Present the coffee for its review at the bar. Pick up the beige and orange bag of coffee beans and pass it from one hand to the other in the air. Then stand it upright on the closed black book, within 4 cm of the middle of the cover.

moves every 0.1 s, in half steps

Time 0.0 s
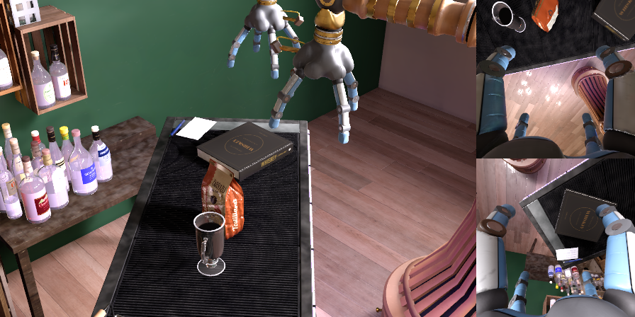C532 R517685690499600498403498477195t500390679i609500679m500609679r391500679e588628770 L541663562492600502453494588195t500610679i610500679m500390679r390500679e642601516

R504498503 L504498503t500499500i499500500m500501500r501500500
L493500503t500494500i494500500m500506500r506500500
L479502505499500504500t500488500i488500500m500512500r512500500
L454510507501498508500t500489500i488500500m500512500r512500500
L430520510504498513500t500491500i489500500m500511500r511500500
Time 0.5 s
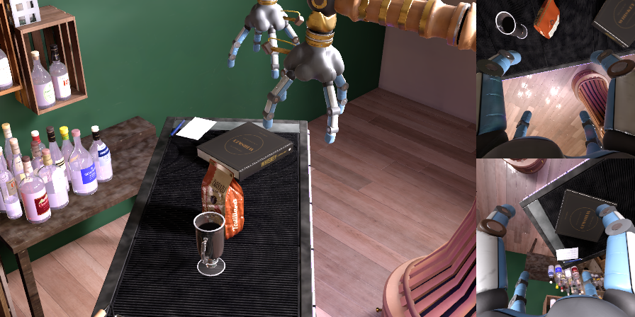C532 R518685690499600498403498477195t500390679i609500679m500609679r391500679e588628770 L533665563488599503452491587175t500598679i597500679m500403679r403500679e639603517

L414530509506498517500t500494500i496500500m500504500r504500500
L409536511507496521500t500498500i499500500m500501500r501500500
L409540511506496525500t500498502i487500502m500513502r513500502
L414544509506496527500t500503500i498500500m500502500r502500500
L418552510506496527500t500499500
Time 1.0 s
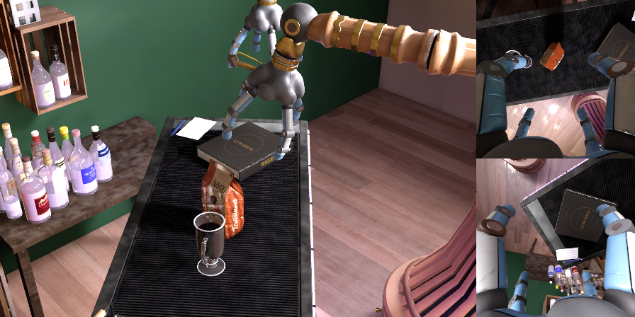C532 R517685690499600498403498477195t500390679i609500679m500609679r391500679e588628770 L507677565469595509452476585163t500595680i588500680m500412680r412500680e628614520

L422560511504498525500t500488500i487500500m500513500r513500500
L430562510503498519500t500498499i502500499m500498499r498500499
L442560510502498512500t500495500i493500501m500507501r507500501
L461548506501498508500t500505499i509500499m500491499r491500499
L479534505
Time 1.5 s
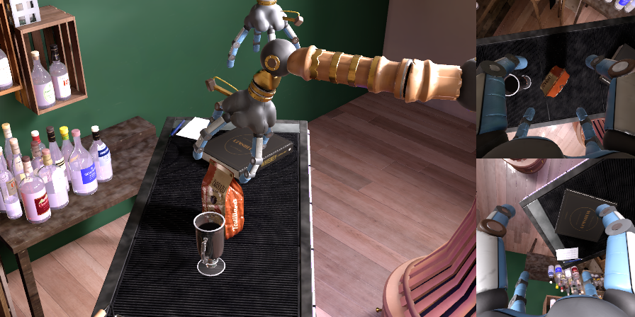C532 R517685690499600498403498477195t500390679i609500679m500609679r391500679e588628770 L490693567459591511454469583157t500590679i587500680m500413680r413500680e619627524

L493516503499500504500
L501502504
hold
hold
L502498502
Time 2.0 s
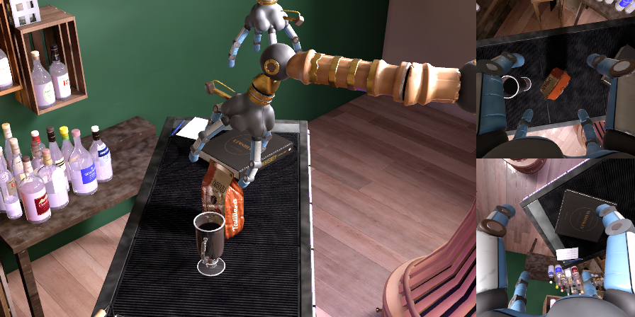C532 R518685690499600498403498477195t500390679i609500679m500609679r391500679e588628770 L489694567458590511455469583163t500592679i592500679m500408679r408500679e619629525

hold
hold
L505494505
L505494505
hold
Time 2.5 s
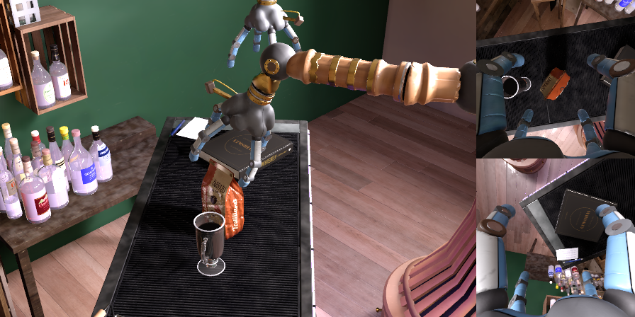C532 R518685690499600498403498477195t500390679i609500679m500609679r391500679e588628770 L490694567458590511455469583163t500592679i592500679m500408679r408500679e619629525

hold
L502500502t500498500
L499512504500498500500t500490500i494500500m500506500r506500500
L499528504500494500500t500485500i489500500m500511500r511500500
L497554506500486500500t500489500i488500500m500512500r512500500
L495576505500480502500i488500500m500512500r512500500
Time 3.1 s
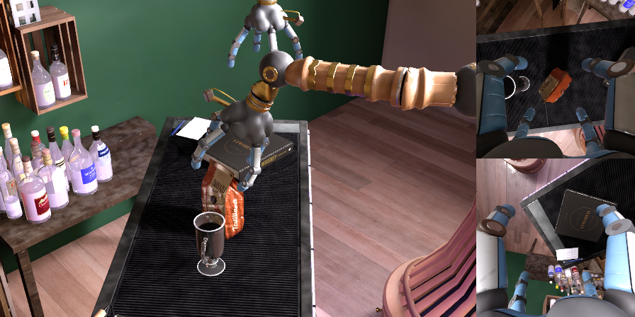C532 R518685690499600498403498477195t500390679i609500679m500609679r391500679e588628770 L489701567458590509450469581141t500579679i583500679m500417679r417500679e618632525

L495580505500486502500t500499500i488500500m500512500r512500500
L499572504t500498500i488500500m500512500r512500500
L502550502t500495500i488500500m500512500r512500500
R504498503 L504530503t500492500i488500500m500512500r512500500
L504510501t500491500i488500500m500512500r512500500
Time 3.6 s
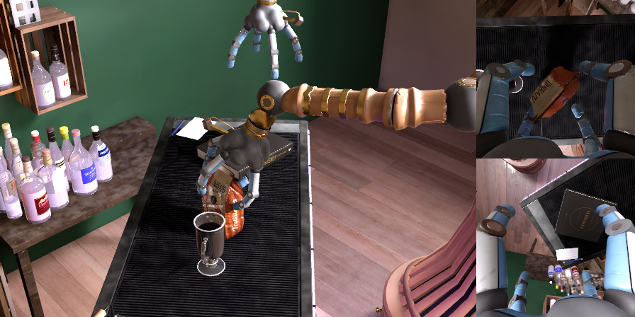C532 R517685690499600498403498477195t500390679i609500679m500609679r391500679e588628770 L487718567457590506445468577119t500573679i565500679m500435679r435500679e616640527

Lt500489500i488500500m500512500r512500500
L504498503t500488500i488500500m500512500r512500500
Lt500488500i488500500m500512500r512500500
L502498502500498500500t500488500i488500500m500513500r512500500
Lt500487500i488500500m500514500r512500500
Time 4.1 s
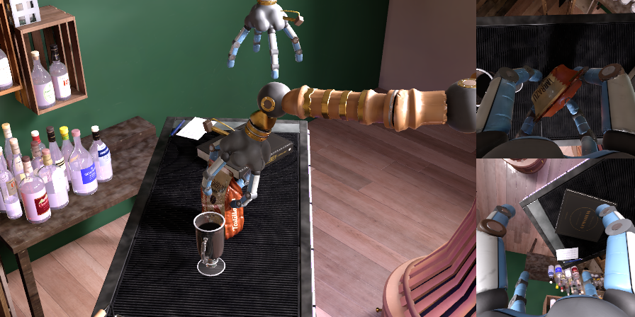C532 R517685690499600498403498477195t500390679i609500679m500609679r391500679e588628770 L487719567457590506445468577091t500558679i548500679m500447680r452500679e616640527

Lt500500499i488500500m500501499r512500500
Lt500502499i487500500r513500500
Li486500499r514500499
Li485500499r515500499
Li494500498m500503499r505500498
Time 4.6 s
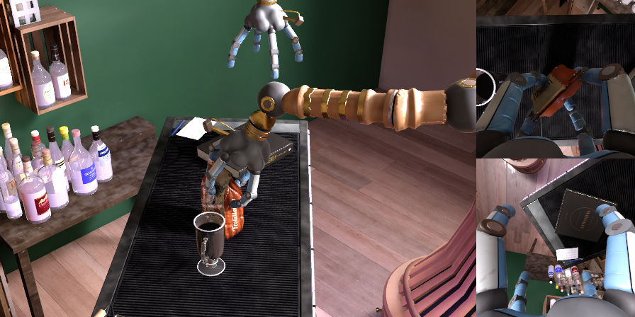C532 R517685690499600498403498477195t500390679i609500679m500609679r391500679e588628770 L487719567457590506445468577092t500558679i535500681m500446680r464500681e616640527

Lt500493499i489500495m500512497r512500494
Lt500486497i482500490m499521494r519500490
Lt500483496i477500488m499525492r525500488
L503496505t500486496i479500490m499522493
Lt500488497i482500492m500519494r520500491
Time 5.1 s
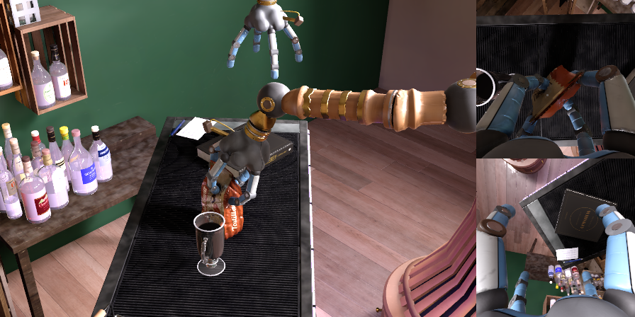C532 R517685690499600498403498477195t500390679i609500679m500609679r391500679e588628770 L487719567457590506444468577071t500548677i525500676m500457677r473500677e616640527

L504494503m500518494r519500491
Lt500491498i484500493
L504492503t500491498m499517494r518499492
L504490503i484500492m499517494r518499492
Lt500491497i484500492m499517494
